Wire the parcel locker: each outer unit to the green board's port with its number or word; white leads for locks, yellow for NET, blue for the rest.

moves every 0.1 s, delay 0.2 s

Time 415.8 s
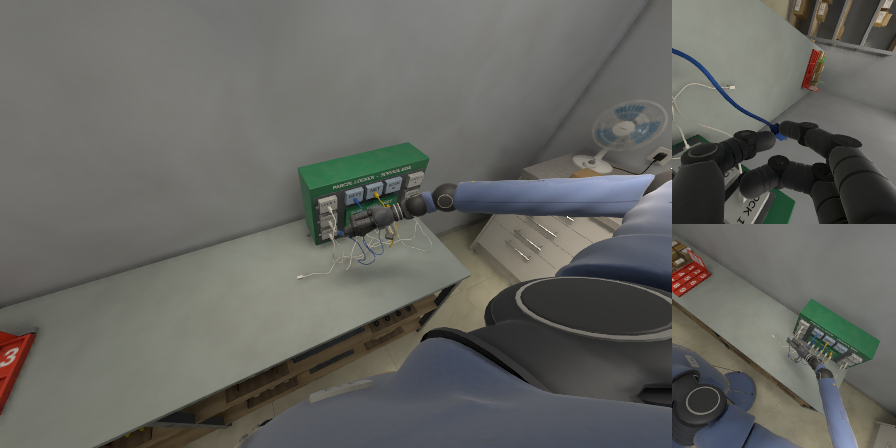C547 R516651384407537490467410472000t500478668i515503671m485475619e672566331 E476547

R547503522486510508500
R547503522486510508500
R546503521486510509500
R546502522486510509500
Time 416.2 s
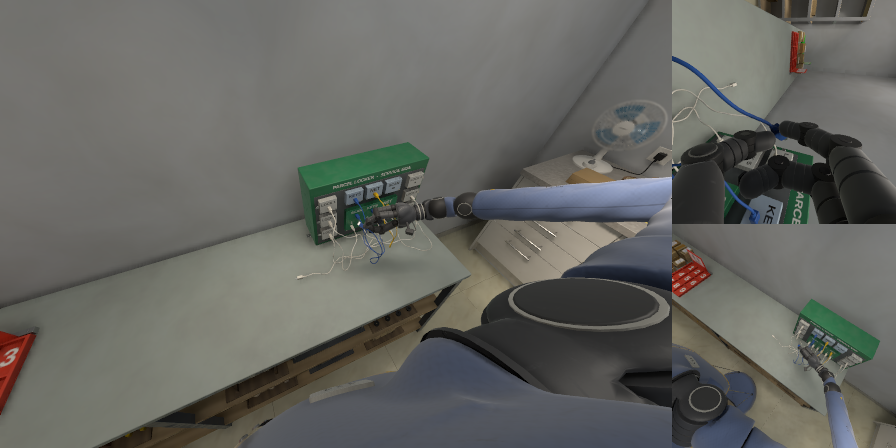C547 R536652394403525497475403496000t500478668i515503671m485475619e677561324 E476547

R546502522486510508500
R545502523486510508500
R544503523486511509500
R543503524486511509500
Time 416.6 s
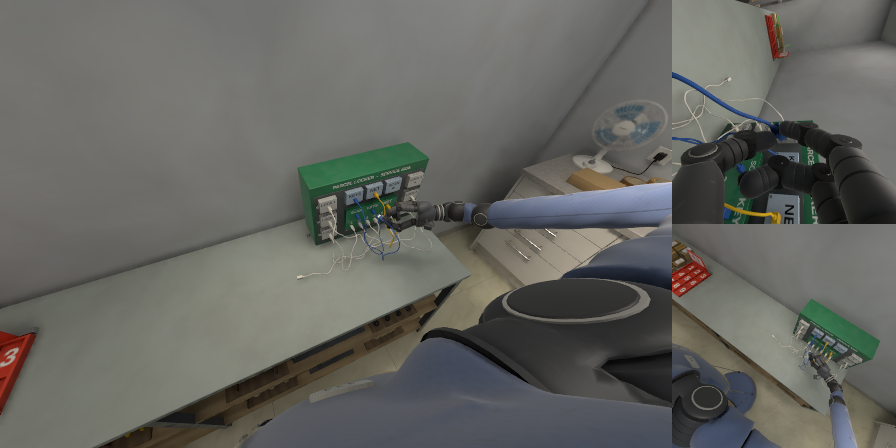C547 R558653406401513508489403522000t500478668i515503671m485475619e679560320 E476547

R542504526486510509500
R540504529486510509500
R533505533486510508500e491524511
R525506536487510508500
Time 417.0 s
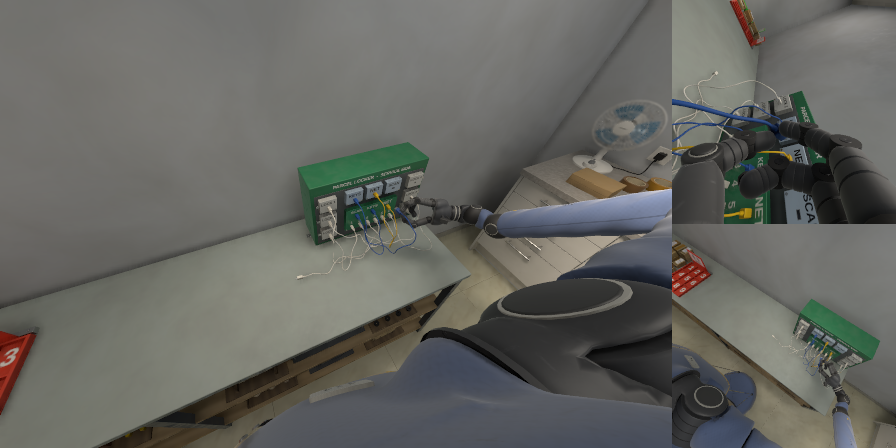C547 R575654416402505519503408540000t500478668i515503671m485475619e678562320 E476547

R512505541489509507500
R502507542492507505500
R492505540495505503500
R487504535497503502500
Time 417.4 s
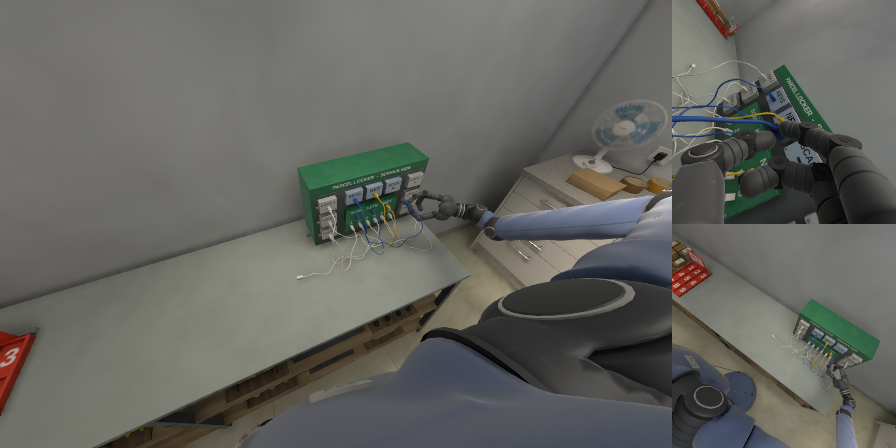C547 R584657432405500530517418554000t500478668i515503671m485475619e675571324 E476547

R487501526
R490500517
R495498507
hold
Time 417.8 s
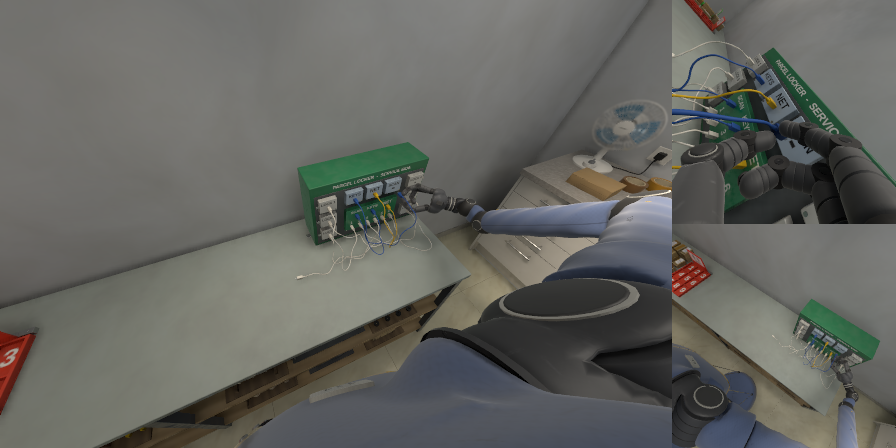C547 R581659445405499532520420557000t500478668i515503671m485475619e670581329 E476547

hold
R499498499500501500500
hold
hold
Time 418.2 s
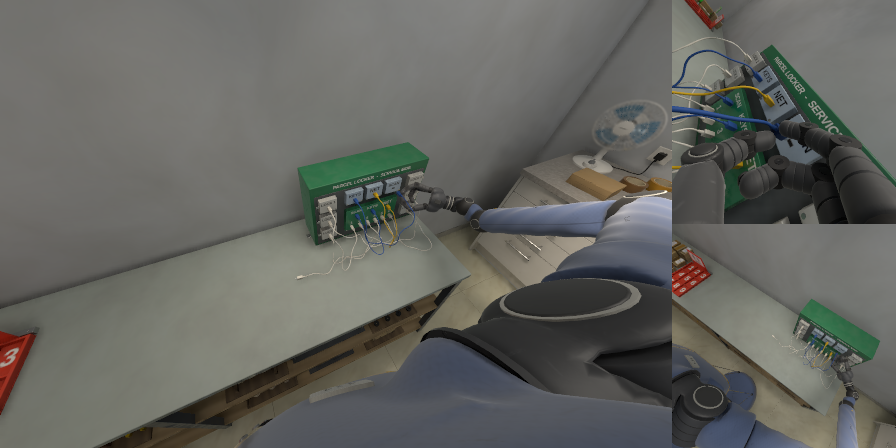C547 R580659447406499533521420556000t500478668i515503671m485475619e669582330 E476547

R497499502
R496500505500501501500
R495500508
R495501510499501502500
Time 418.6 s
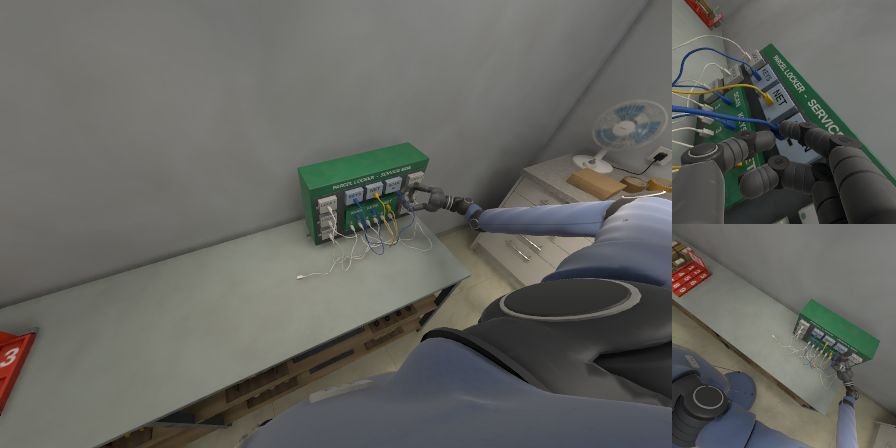C547 R579660448406498534522420556000t500478668i515503671m485475619e668583331 E476547

R495499509e489514510
R495499507
R496497506
R496498504
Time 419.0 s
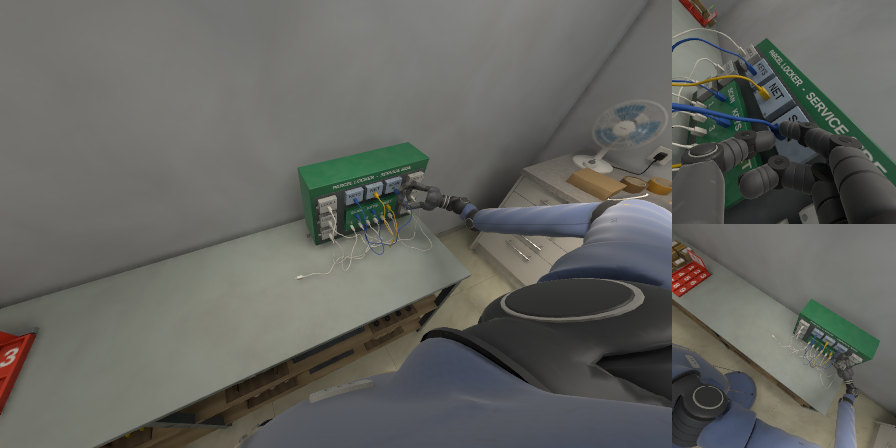C547 R578661452406497534524421557000t500478668i515503671m485475619e666586333 E476547

R497498502
R498498502
Rt500504499
R497498501t500507497
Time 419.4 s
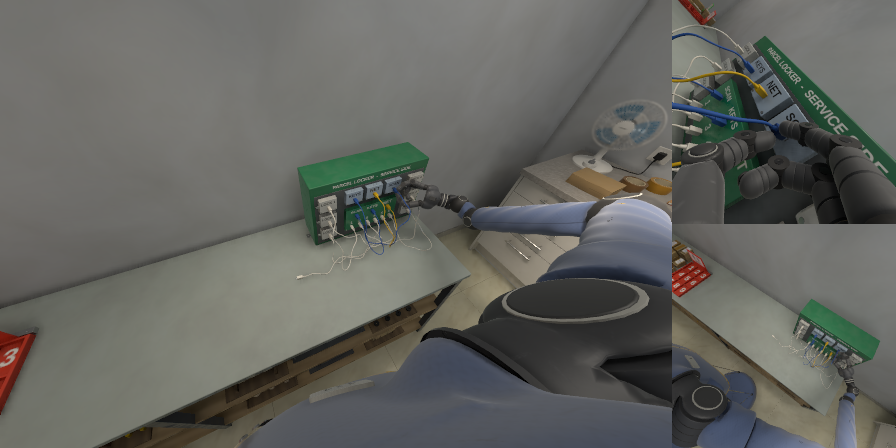C547 R577660454406497534524421557000t500478668i515503671m485475619e664587335 E476547

R497498500t500511494
Rt500514494
Rt500516493
Rt500517493
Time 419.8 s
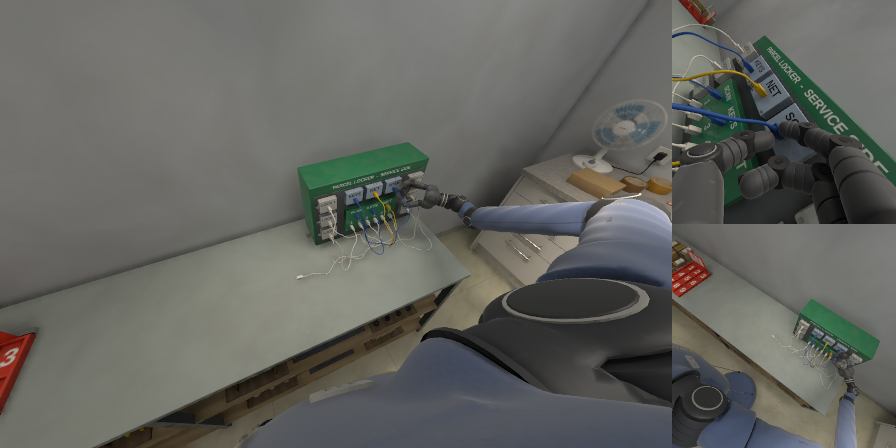C547 R577660454406497534524421557000t500477668i515502671m485475619e664587335 E476547

Rt500524493
hold
Rt500521493i500480489
Ri500477487
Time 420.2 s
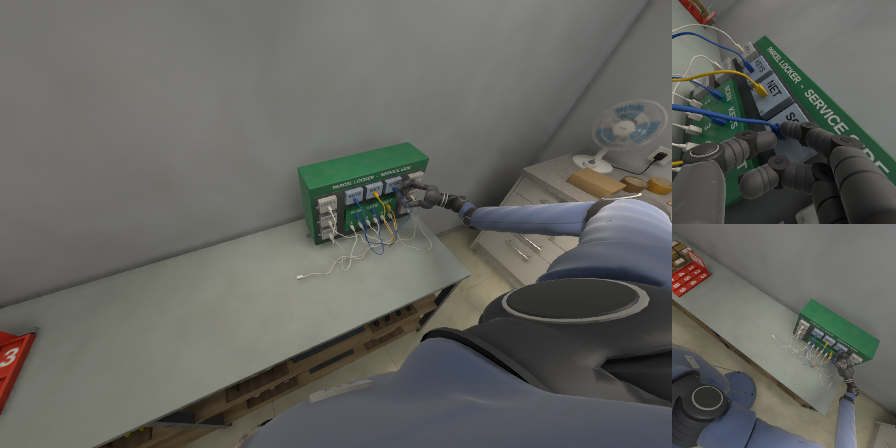C547 R577661454406497534523421557000t500482669i515506672m485475619e664587335 E476547

hold
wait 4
R497497501501501500500
R496498501
R496498502502502500500
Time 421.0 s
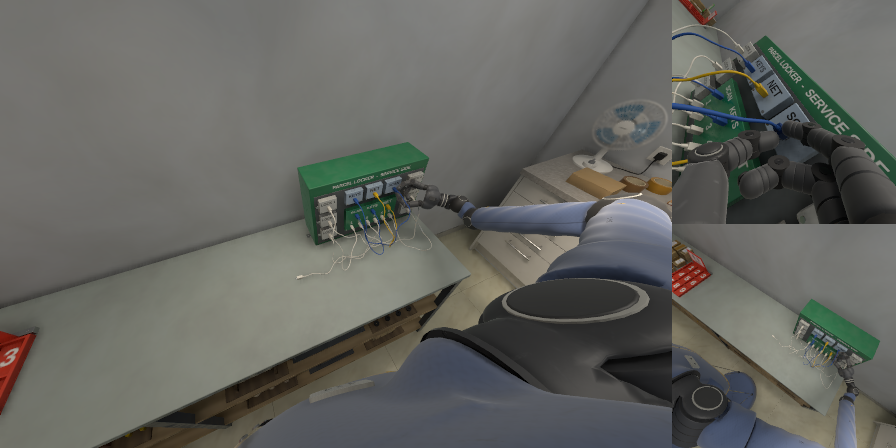C547 R577661454406497534523421557000t500482669i515507673m485475619e664587335 E476547

R496498502
hold
hold
hold
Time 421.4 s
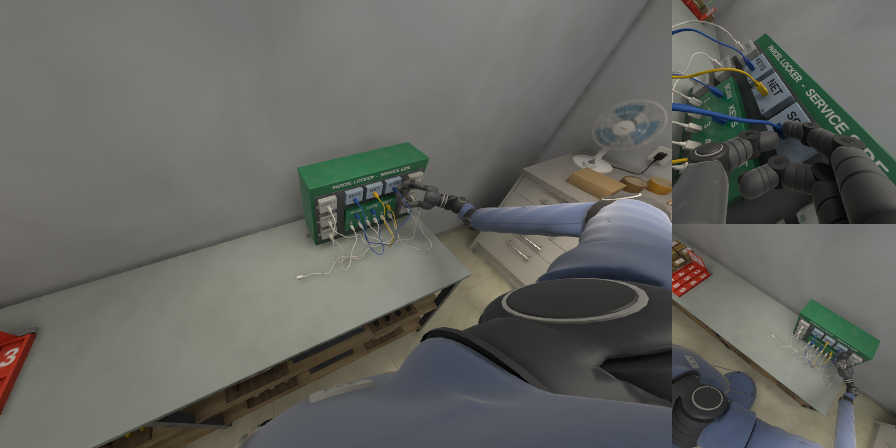C546 R577661454407497536524420555000t500482669i515507673m485475619e664587335 E476547

Rt500516499
Rt500518499
Rt500518497
Ri500475485
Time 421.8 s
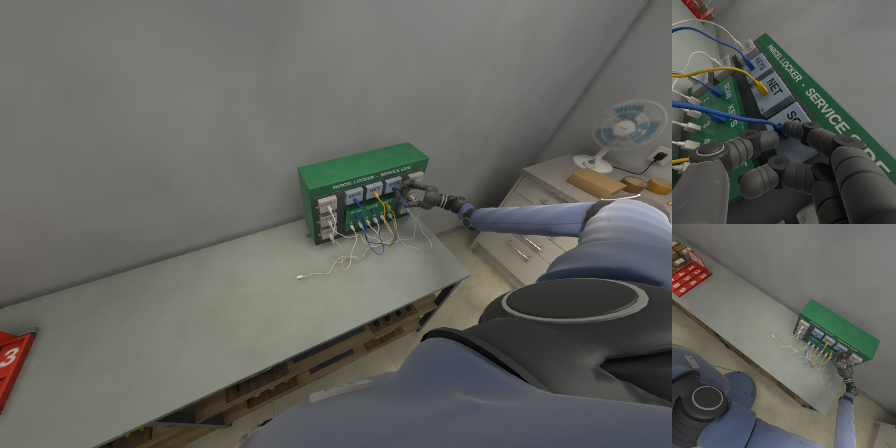C547 R577661454407497536524420555000t500483671i515507673m485475619e664587335 E476547

Ri500474484
Rt500517494
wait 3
R496497502
R496497502501500500500
R495498503500500499500
R494498504
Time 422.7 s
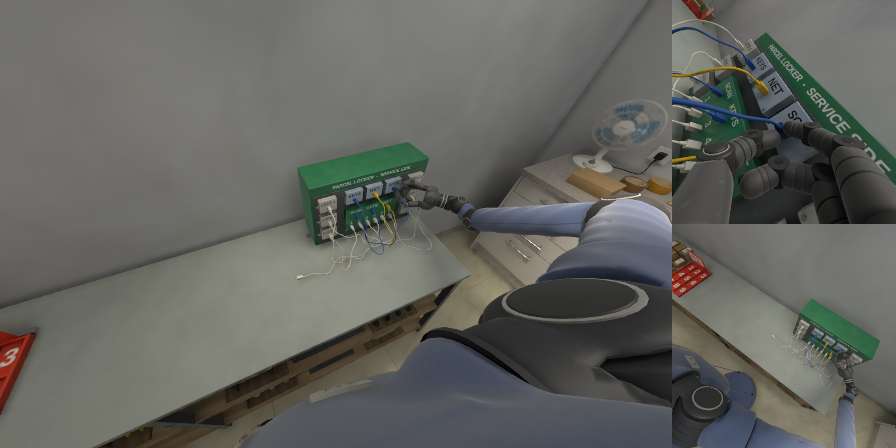C547 R577662454407497536524420556000t500484673i515508674m485475619e664587335 E476547

R494498505
R494498505
R494498505
hold
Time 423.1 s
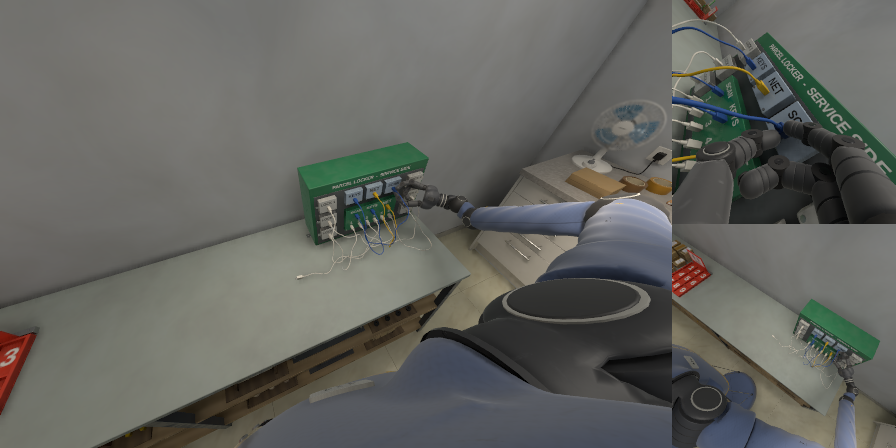C546 R577662455406498535523420556000t500484673i515508674m485475619e664587336 E476547

hold
R496498503
R497498501
R498499499
R499499498
hold
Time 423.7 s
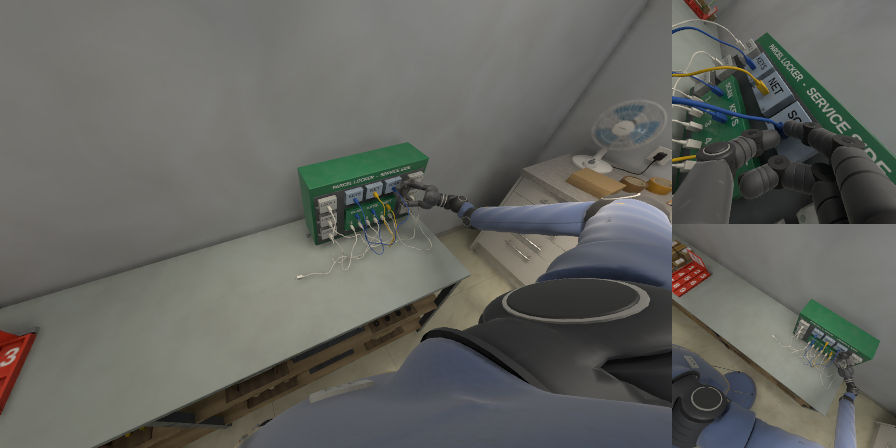C546 R577661455406498535523420556000t500484673i515508674m485475619e664587335 E476547

hold
Rt500497499i500501500
R498498499t500486499i500509505
Ri500510506
Rt500487498
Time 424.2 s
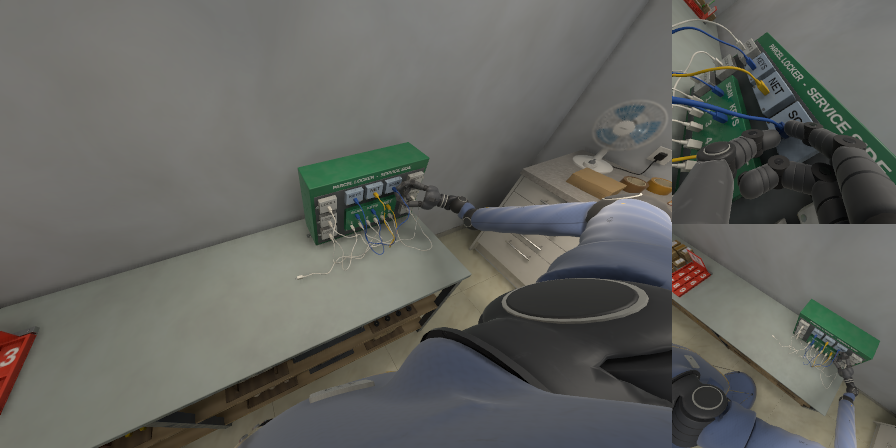C547 R577662454407498536523420556000t500481673i515511675m485475619e664587335 E476547

Rt500491498i500501502
Rt500498498i500496499
Rt500502499i500494499
Rt500504499i500496498
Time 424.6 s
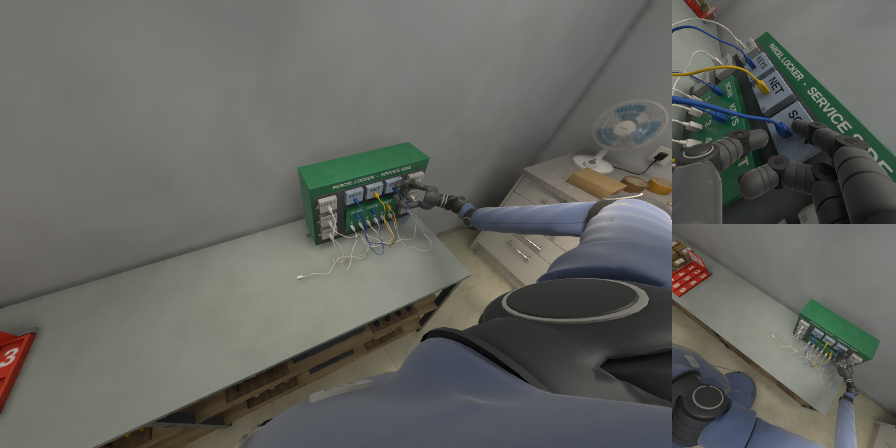C547 R577662454407498536523420556006t500467671i515518680m485475619e665587334 E476547

Rt500503499
hold
Rt500501500i500499500
hold
R500498498
R504498494
R509497488
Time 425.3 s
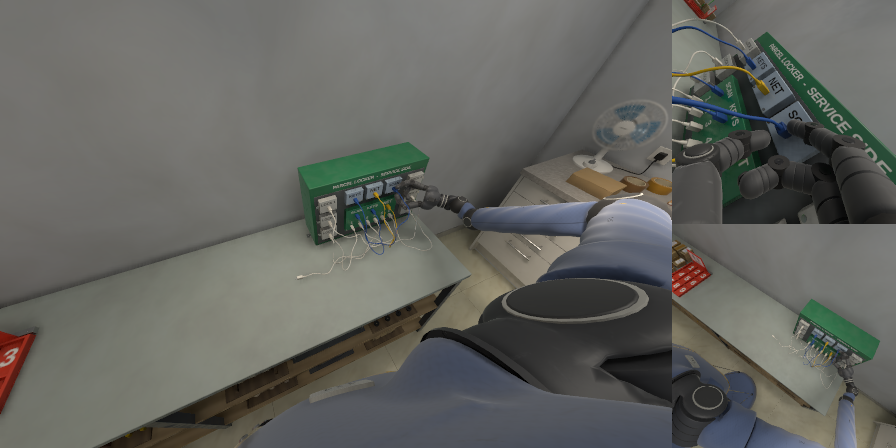C547 R577662454407498536523420556000t500471670i515513678m485475619e665587334 E476547

R516496480
R521494472501499500500
R526490465502498500500
R528485461503498499500
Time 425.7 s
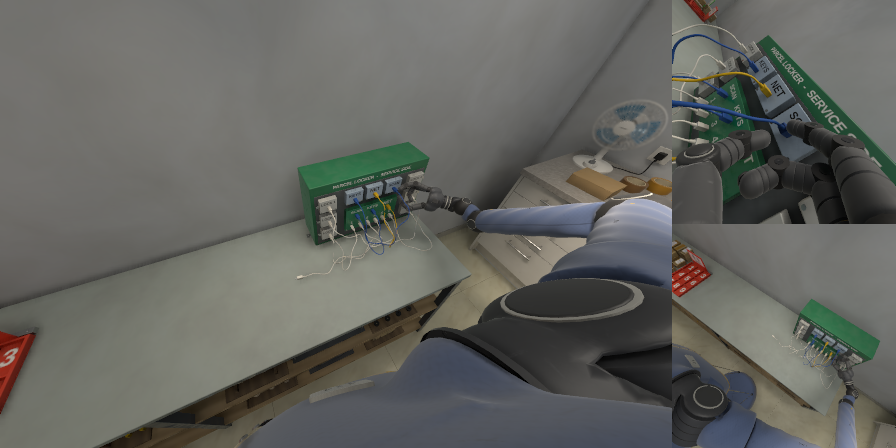C547 R582661448407498536523420556000t500472670i515512678m485475619e669583330 E476547

R524479461506496498500
R517475462509493497500
R506475463512491496500
R496476464514489495500
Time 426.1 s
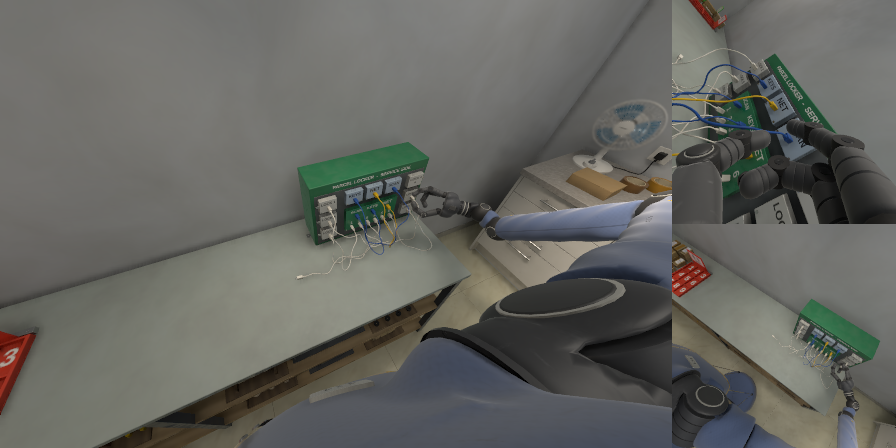C547 R593655433405498532519416551000t500472670i515512678m485475619e676571323 E476547

R485480464515488494500
R477484464515488494500
R470488465515488494500
R466492466515488494500
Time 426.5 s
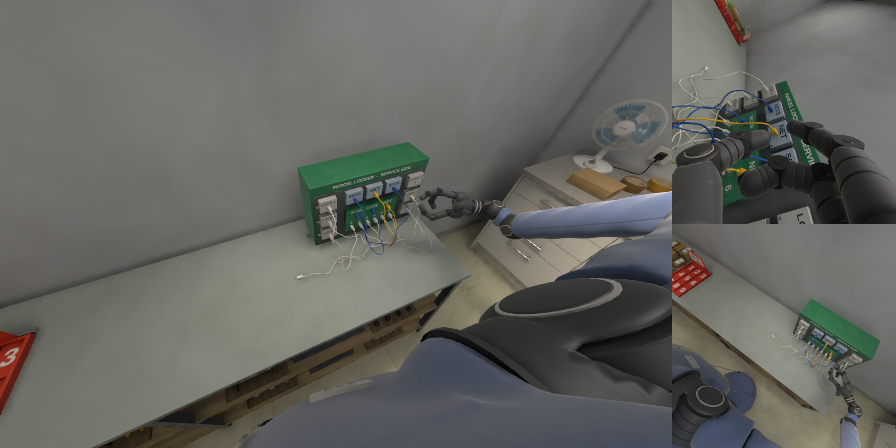C547 R592647419402501520507408538000t500472670i515512678m485475619e679562319 E476547

R463496468515488494500
R462498469515488493500
R461499471515489493500
R460499471515489493500
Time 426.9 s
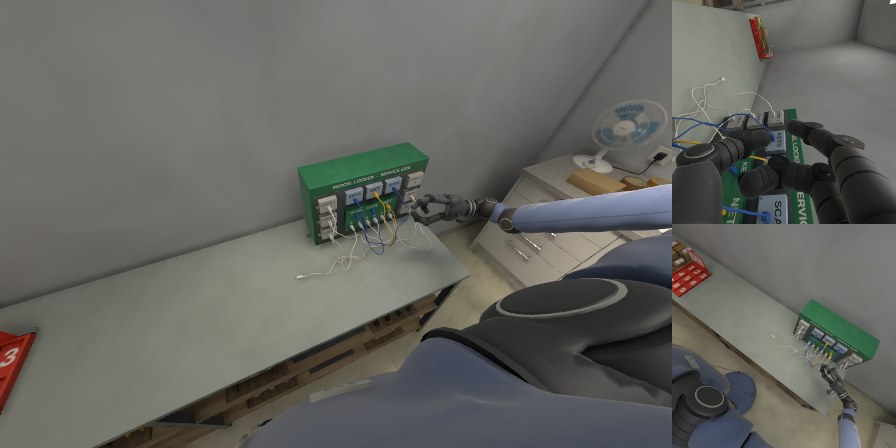C547 R579645405400506505495402518000t500472670i515512678m485475619e681554316 E476547

R459500472515488493500
R459500472515488493500
R459501473515489493500
R458501474515489493500
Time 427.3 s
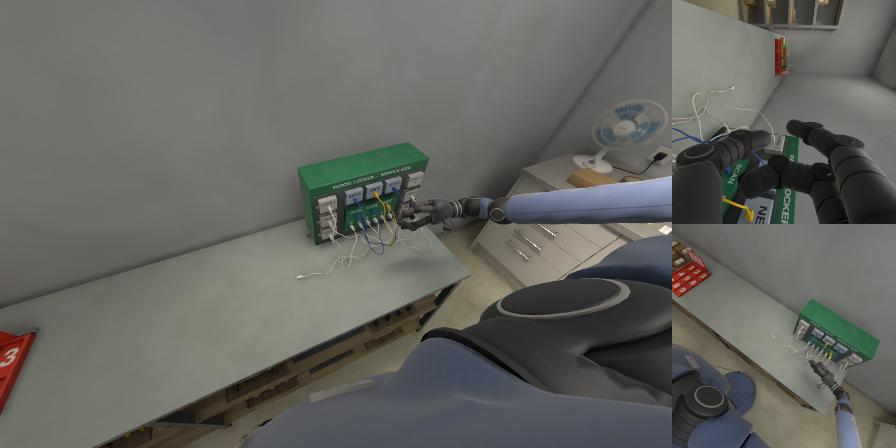C547 R563645393401515492485401494000t500472670i515512678m485475619e681551316 E476547

R457500475515489493500
R457500476515489493500
R457500477515489493500
R456500478515489493500
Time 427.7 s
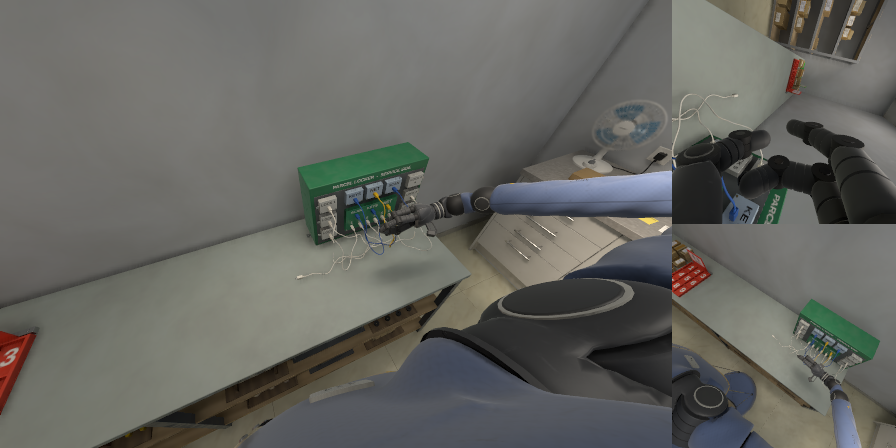C547 R545647382405527481480407471000t500472670i515512678m485475619e680553318 E476547

R455500480515489493500e488520520
R455500480514489493500
R450500480516488492500
R449501480516488492500
